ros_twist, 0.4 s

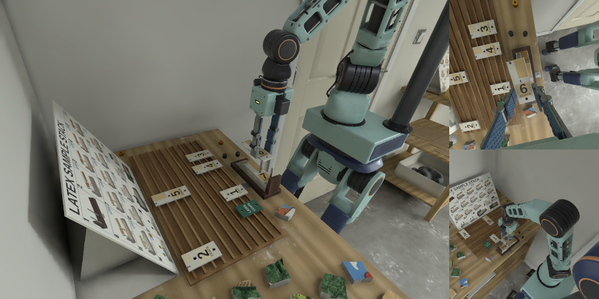R 389 3 140, 0 -1 -100, -100 -5 0, 41. Base. Camera 832 460 533, -47 -69 -55, -85 52 7

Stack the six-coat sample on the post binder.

twist: {linear: {x: -0.022, y: 0.027, z: 0.003}, angular: {x: 0.01, y: -0.02, z: -0.14}}
gripper: {position: 0.032}
cmd_vel: {linear: {x: 0.000, y: 0.000}, angular: {z: 0.000}}
